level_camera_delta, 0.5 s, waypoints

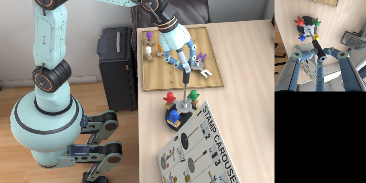R 110 628 665, 37 92 -15, 85 -39 -34, 18, tips 0 -16 145, 15 9 146, -15 9 146. Base. Camera 1644, -5 74 67, 100 7 0

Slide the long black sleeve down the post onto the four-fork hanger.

R500580501500500500485t500504498i488496494m513496495 B500500500
